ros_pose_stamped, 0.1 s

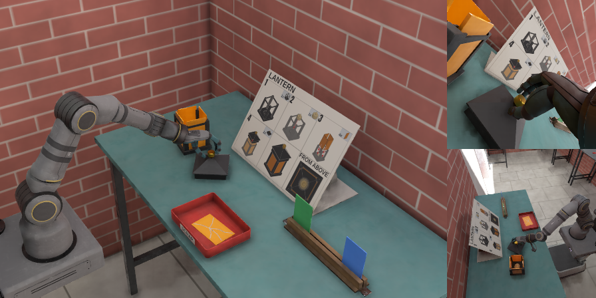R 613 6 68, 34 -17 -93, 83 -41 38, 32, tips 13 17 105, 18 62 105, 3 62 105. Base. Camera -208 -1207 1101, 48 67 -57, 81 -59 0
pose: {position: {x: 0.6131, y: 0.0058, z: 0.0676}, orientation: {x: 0.832, y: 0.520, z: 0.101, w: 0.165}}
gripper: {position: 0.0319}
thumb: {thumb_x: 0.0128, thumb_y: 0.0175, thumb_z: 0.1047}
index: {index_x: 0.0181, index_y: 0.0624, index_z: 0.1055}
middle: {middle_x: 0.0034, middle_y: 0.0616, middle_z: 0.1053}
base: {forward: 0.0000, left: 0.0000, turn_left: 0.000}

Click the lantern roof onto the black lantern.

pose: {position: {x: 0.6131, y: 0.0034, z: 0.0677}, orientation: {x: 0.832, y: 0.519, z: 0.101, w: 0.165}}
gripper: {position: 0.0227}
thumb: {thumb_x: 0.0128, thumb_y: 0.0228, thumb_z: 0.1047}
index: {index_x: 0.0181, index_y: 0.0570, index_z: 0.1054}
middle: {middle_x: 0.0034, middle_y: 0.0567, middle_z: 0.1053}
base: {forward: -0.0001, left: 0.0002, turn_left: 0.000}
